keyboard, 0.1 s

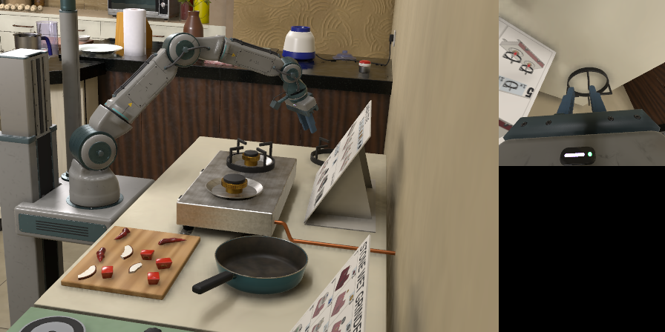R 225 576 2100, 38 89 25, -56 0 83, 28. Base. Camera 719, 1 32 95, 100 -4 0

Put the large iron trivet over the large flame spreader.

> d13 f10 w16 i1 l1
